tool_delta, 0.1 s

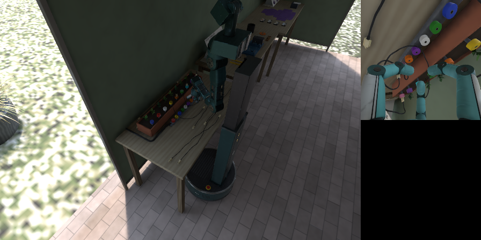R 83 1193 1389, -36 83 42, -80 -50 31, 33, tips 0 -25 137, 21 12 137, -22 12 136. Base. Camera 2154, -1 73 68, 100 1 0

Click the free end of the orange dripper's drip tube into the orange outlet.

R479442519516506504501t500500500i500500500m500500500 B500500500
